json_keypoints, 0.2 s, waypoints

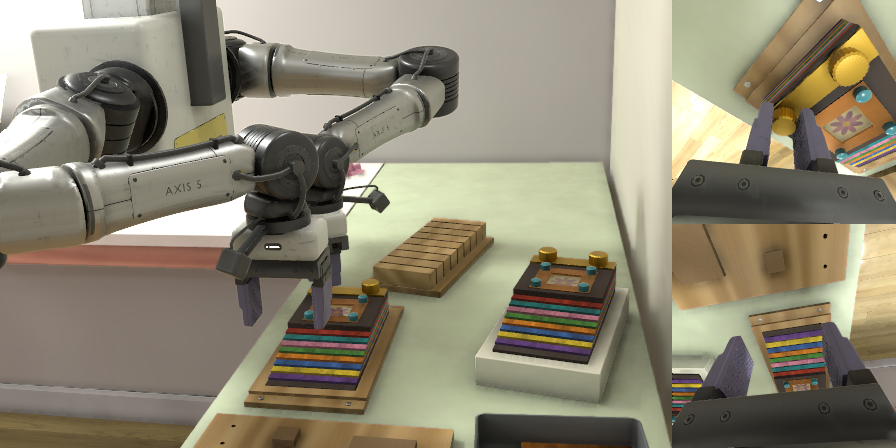R 328 -373 145, 0 0 -100, -100 0 0, 70. L 293 -85 74, 0 0 -100, 53 -85 0, 23. Base. Camera 610 -1207 524, -24 92 -30, 97 23 -6
{"right": {"points": [328.1, -373.4, 264.6, 373.4, -372.9, 144.6, 283.0, -373.1, 144.5]}, "left": {"points": [292.4, -85.4, 194.1, 304.1, -103.6, 74.1, 281.1, -66.7, 74.2]}, "base": [0.0, 0.0, 0.000]}

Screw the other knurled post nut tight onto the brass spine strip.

{"right": {"points": [327.2, -373.9, 264.6, 372.4, -373.5, 144.7, 282.0, -373.6, 144.6]}, "left": {"points": [290.9, -86.0, 193.1, 291.6, -95.8, 73.1, 290.7, -75.8, 73.1]}, "base": [-0.1, 0.0, 0.000]}
